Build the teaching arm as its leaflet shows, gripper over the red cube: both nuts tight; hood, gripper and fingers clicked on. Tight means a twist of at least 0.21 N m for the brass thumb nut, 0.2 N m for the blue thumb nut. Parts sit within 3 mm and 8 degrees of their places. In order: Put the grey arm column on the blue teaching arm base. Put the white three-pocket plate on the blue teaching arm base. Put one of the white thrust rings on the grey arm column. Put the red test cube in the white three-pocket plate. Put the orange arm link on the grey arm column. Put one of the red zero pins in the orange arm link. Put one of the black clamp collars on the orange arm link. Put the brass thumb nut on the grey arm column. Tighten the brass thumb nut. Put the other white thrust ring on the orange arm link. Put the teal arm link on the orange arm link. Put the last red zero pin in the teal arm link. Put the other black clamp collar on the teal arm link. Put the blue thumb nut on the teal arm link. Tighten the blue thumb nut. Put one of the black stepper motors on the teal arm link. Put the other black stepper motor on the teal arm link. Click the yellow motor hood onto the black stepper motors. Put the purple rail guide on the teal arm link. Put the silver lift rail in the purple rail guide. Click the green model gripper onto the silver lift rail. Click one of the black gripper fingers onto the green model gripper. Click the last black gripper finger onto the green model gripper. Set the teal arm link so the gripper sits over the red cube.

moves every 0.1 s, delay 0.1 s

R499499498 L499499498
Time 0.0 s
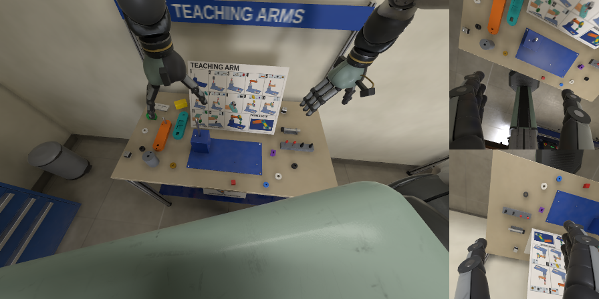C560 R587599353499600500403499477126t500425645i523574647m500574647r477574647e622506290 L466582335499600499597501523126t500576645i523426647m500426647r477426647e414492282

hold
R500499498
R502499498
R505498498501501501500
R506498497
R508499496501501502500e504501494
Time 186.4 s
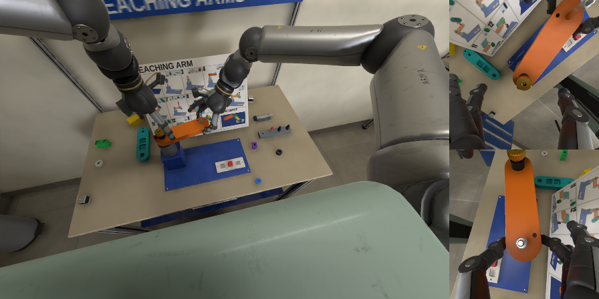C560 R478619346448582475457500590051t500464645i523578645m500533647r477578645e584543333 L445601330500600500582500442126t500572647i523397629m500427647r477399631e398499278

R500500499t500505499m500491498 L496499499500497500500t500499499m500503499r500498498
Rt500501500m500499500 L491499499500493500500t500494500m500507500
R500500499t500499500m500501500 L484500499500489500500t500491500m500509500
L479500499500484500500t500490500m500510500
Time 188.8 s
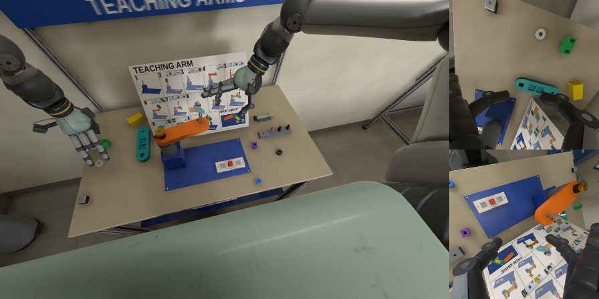C560 R506604353453586481412452502075t500453645i523603629m500546647r477600632e602526322 L386621329500600499451500587044t500534631i523398630m500472630r477400632e368526261

R521494502519468504500e506487491 L482521498500462500500r500496496
R520493502519468504500 L482522498500462500500i500499499r500496496
R521493503519468503500 L482522498501462500500e498514502
R522494503519468503500 L482523498501462500500i500498498r500496496e499513503
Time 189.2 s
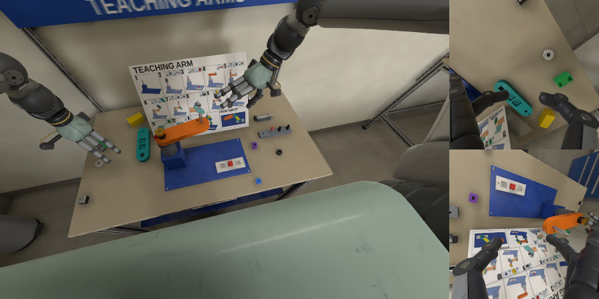C560 R515601355455588484428454448075t500453645i523603629m500546647r477600632e606521317 L378630329500600500411500545046t500532629i523399631m500469631r477401632e366534260

R523494503518468503500e507497493 L481524498500462500500
R523493503518468502500e507500494 L481524499500463500500
R523493503517468502500e508502494 L481524499501465500500
R523493503516470502500e508503494 L481524499501467501500
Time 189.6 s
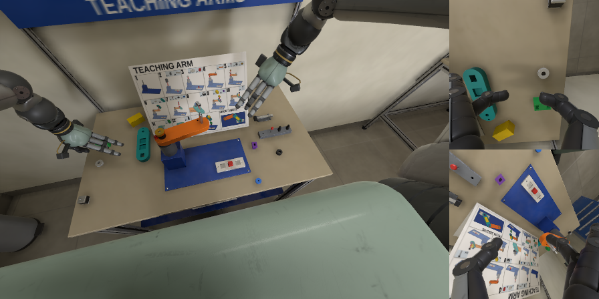C560 R525599357457590488466472410075t500453645i523603629m500546647r477600632e611520313 L369641328500600500401500488046t500532629i523399631m500469631r477401632e365540261

R522493502514473501500 L482522498500471501500
R520494502512477501500e504500496 L485519499500476500500r500496496
R517495502509482501500e504504498 L486517498501480500500
R515496502507486500500e503504499 L489514498501485500500
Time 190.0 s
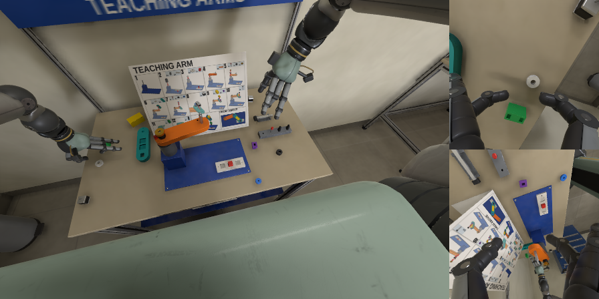C560 R534596359459591490506492401075t500453645i523603629m500546647r477600632e615520309 L362651328500600500415500447046t500532629i523399631m500469631r477401632e365546262

R511497501505490500500e501500499 L492510499501490500500
R507497500503494500500 L495506499500493500500r500496496
R504498499502497500500 L497502499
L500500499
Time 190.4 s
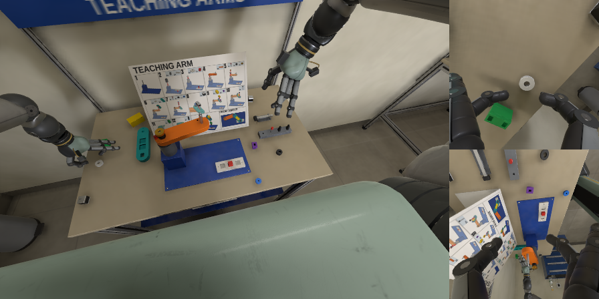C560 R539595360460591491522500403075t500453645i523603629m500546647r477600632e617521308 L357657328500600500427500432046t500532629i523399631m500469631r477401633e365550262

Lr500496496
hold
hold
L500503499r500496496
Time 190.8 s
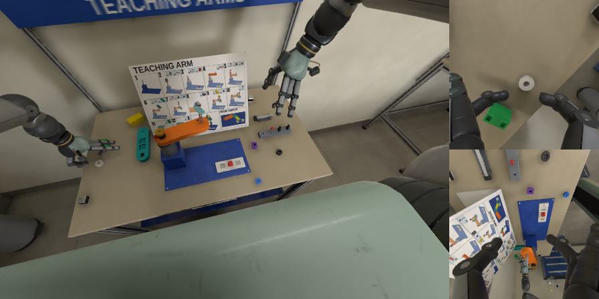C560 R539595360461591491523500403075t500453645i523603629m500546647r477600632e617521308 L357657328500600500427500432046t500532629i523399631m500469631r477402633e365550262

L499507498
L499513498
L499517498
L500516498r500496496
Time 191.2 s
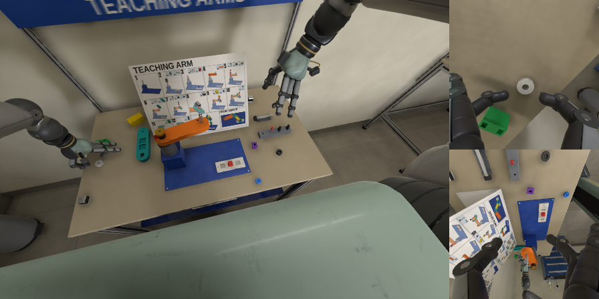C560 R539595360461591491523500403075t500453645i523603629m500546647r477600632e617521308 L357662328500600500427500432046t500532629i523399631m500469631r477402633e365552263

L500513499
L501509499
L501506499
Lr500496497
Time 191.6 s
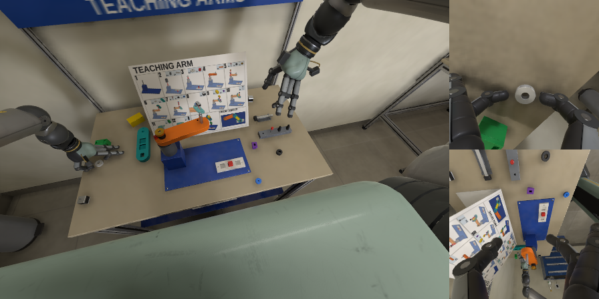C560 R539595360461591491523500403075t500453645i523603629m500546647r477600632e617521308 L357667328500600500427500432046t500532629i523399631m500469631r477402633e366555264

L500501499
Lr500496497
L500501499500500501500t500496500i500498498m500502500r500497497
Lt500493500m500505500
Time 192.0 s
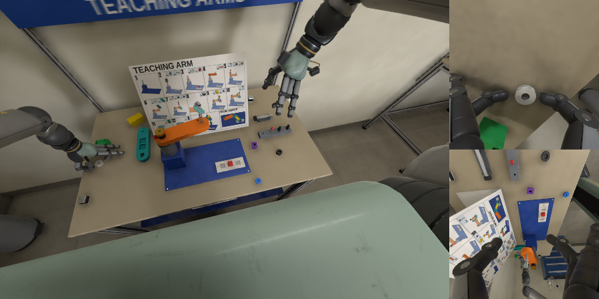C560 R539595360461591491523500403075t500453645i523603629m500546647r477600632e617521308 L357668328500600500427500432046t500532629i523399631m500469630r477398630e366556265

Lr500499499
L500500498m500505501
Lt500497500m500504500
Lm500505500
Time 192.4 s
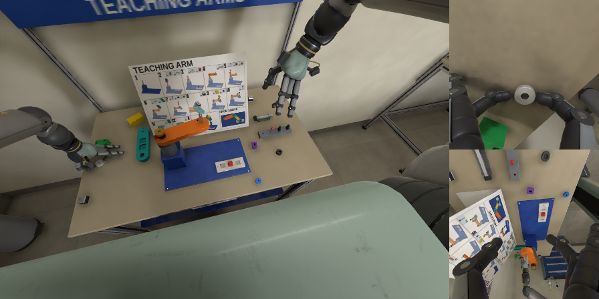C560 R539595360461591491523500403075t500453645i523603629m500546647r477600632e617521308 L357668328500600501427500432035t500526629i523399631m500474630r477399631e366555265

Lt500498500m500505500
Lt500497500m500505500
Lt500501500m500501500
Lt500499499i500499499m500503499r500499499
Lt500498498i500502502m500506497r500502502
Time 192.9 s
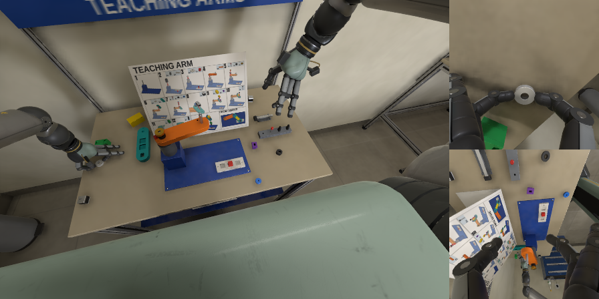C560 R539595360461591491523500403075t500453645i523603629m500546647r477600632e617521308 L357667328500600501427500432030t500525629i523399631m500478631r477399631e366555264

Lt500496498i500506505m500507497r500506505
Li500508507r500508506
L500496498t500495499m500507498r500508506
L500493498i500508506
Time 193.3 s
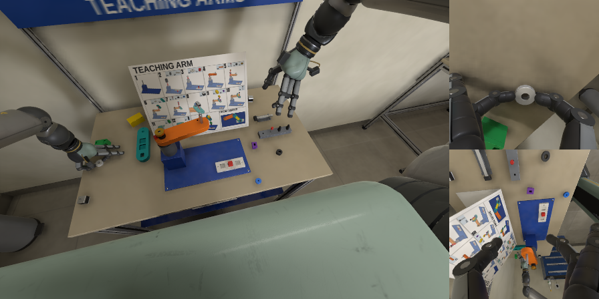C560 R539595360461591491523500403075t500453645i523603629m500546647r477600632e617521308 L357667328500600501427501432028t500525628i523401632m500480629r477402633e366555264

L500489498t500494498i500507505m500507498r500507505
L500485499m500508497r500507504
L500485500r500507504
L501489499r500506503
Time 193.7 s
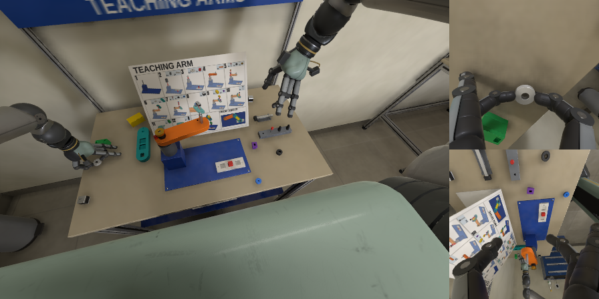C560 R539595360461591491523500403075t500453645i523603629m500546647r477600632e617521308 L357663328500600501427500432027t500524629i523412641m500480630r477410639e365553263

L501493500r500507503
hold
Lt500494498r500506503
hold
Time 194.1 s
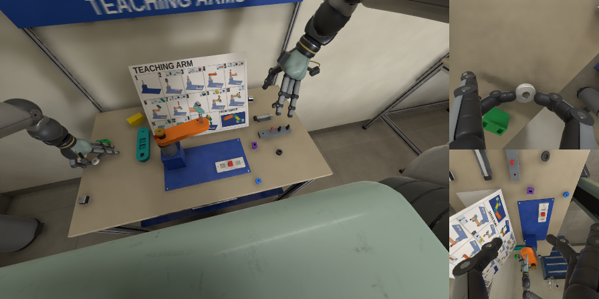C560 R539595360461591491523500403075t500453645i523603629m500546647r477600632e617521308 L357660328500600500427500432026t500524629i523413642m500480630r477419643e365552262

L501498499
L505495499
L509490500500502500500
L515483501500504500500e501489502
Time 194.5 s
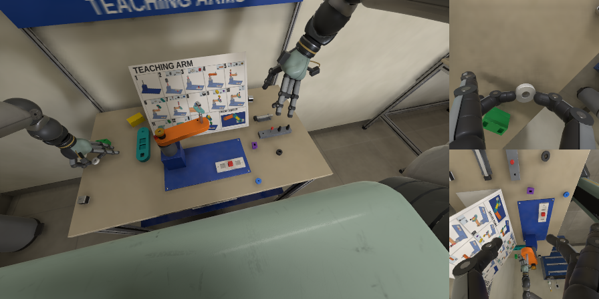C560 R539595360461591491523500403075t500453645i523603629m500546647r477600632e617521308 L357660328500600500427500432026t500524629i523413642m500480630r477422645e365552262

L521476502500506500500
L527469503500508500500
L532464504500510500500
L537460504500512500500
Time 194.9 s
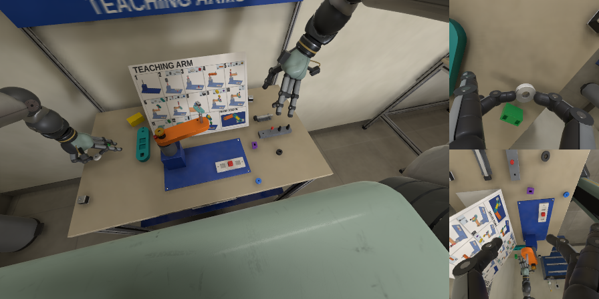C560 R539595360461591491523500403075t500453645i523603629m500546647r477600632e617521308 L366650329499600501421500439026t500524629i523413642m500480630r477422645e365546261

L538458505499513500500
L539457505499514501500e508477510
L539458505500515501500e512468512
L538458505499516500500e514468513
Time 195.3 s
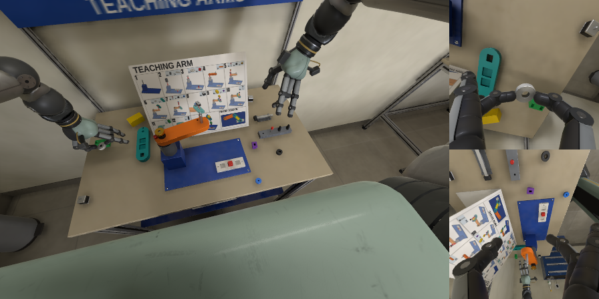C560 R539595360461591491523500403075t500453645i523603629m500546647r477600632e617521308 L382632331498600501410499456026t500524629i523413642m500480630r477422645e366537263

L538457504499517500500e518467514
L539457505499517500500e520465513
L539458505499517500500e523464513
L541461505499518500500e525467514
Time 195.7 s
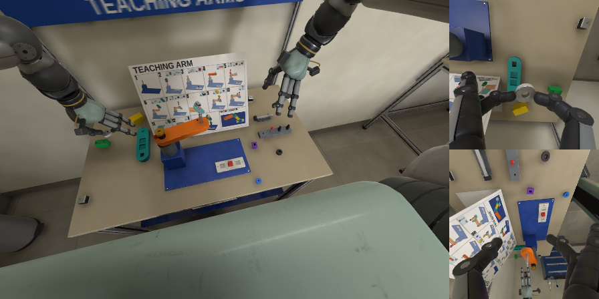C560 R539595360461591491523500403075t500453645i523603629m500546647r477600632e617521308 L399613334498600501402498480026t500524629i523413642m500480630r477422645e373522267

L545465505500518501500e529467514
L548472506500517501500e532471516
L552479506499517500500e534478520
L554487507499517500500e534487523
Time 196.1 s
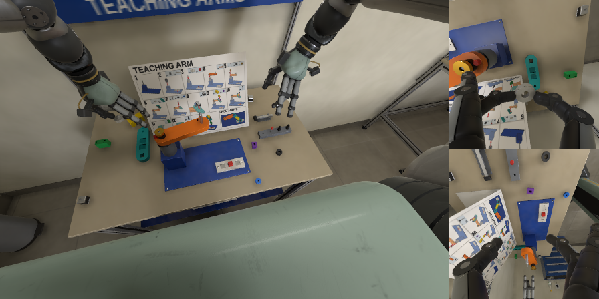C560 R539595360461591491523500403075t500453645i523603629m500546647r477600632e617521308 L418598337496600501400496507026t500524629i523413642m500480630r477422645e385508273

L555493508500517500500e535492524
L554499507500515500500e536496525
L555502507500515500500e538498525
L555504506500514500500
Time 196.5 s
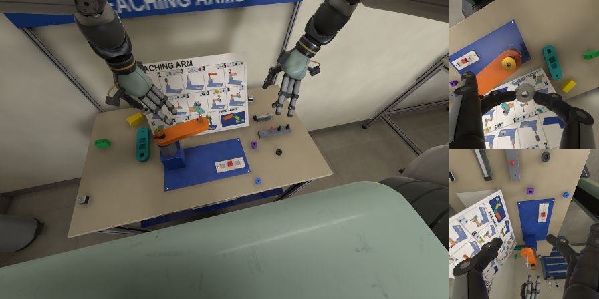C560 R539595360461591491523500403075t500453645i523603629m500546647r477600632e616521308 L442595341496600501405496531026t500524629i523413642m500480630r477422645e400503283

L553505506500513500500
L547505506500511500500
L540504505500509500500
L532503503500507500500
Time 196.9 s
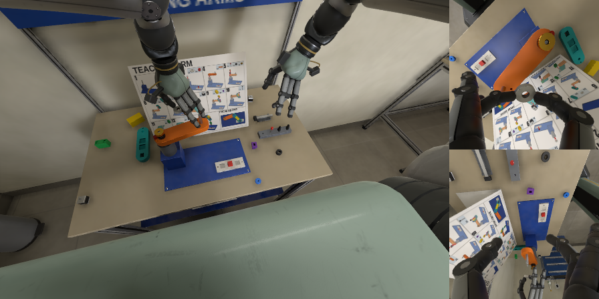C560 R539595360460591491523500403075t500453645i523603629m500546647r477600632e616521308 L465597344495600501413495549026t500524629i523413642m500480630r477422645e417503292

L526503502500505500500
L518502501500503499500e519501505
L512501500501502499500e513500503
L505499500501501500500
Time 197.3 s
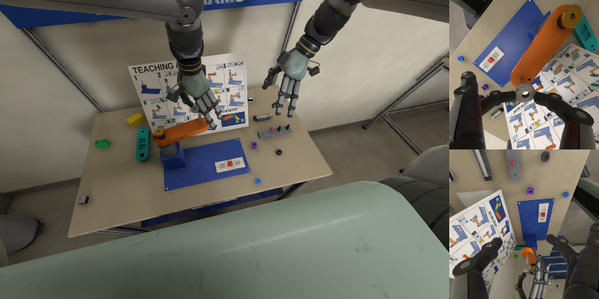C560 R539595360460591491523500403075t500453645i523603629m500546647r477600632e616521308 L477599346495600501417496556026t500524629i523413642m500480630r477422645e427504296

L501499499
hold
hold
Lt500494497m500507498
hold
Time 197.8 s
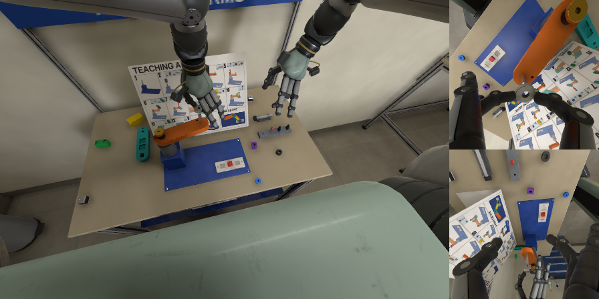C560 R539595360460591491523500403075t500453645i523603629m500546647r477600632e616521308 L479599346495600501418495557026t500524629i523413642m500480630r477422645e429504296

hold
hold
hold
L498499498
L497499498
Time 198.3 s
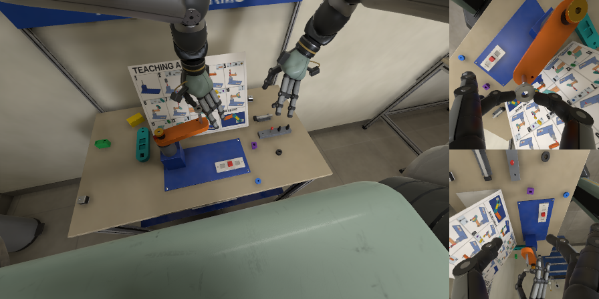C560 R539595360460591491523500403075t500453645i523603629m500546647r477600632e616521308 L479599346495600501418495557026t500524629i523413642m500480630r477422645e429504296

L498499499
L499499499
hold
L499500498
L499503499502500500500
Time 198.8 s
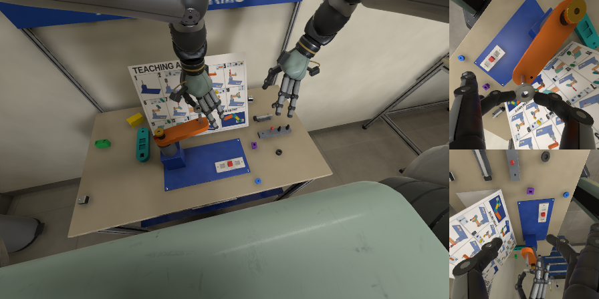C560 R539595360460591491523500403075t500453645i523603629m500546647r477600632e616521308 L479599346495600501418495557026t500524629i523414642m500480630r477422645e428504296

L499507499504500500500
L499511498504500501500
L499512498504500501500
L500510498
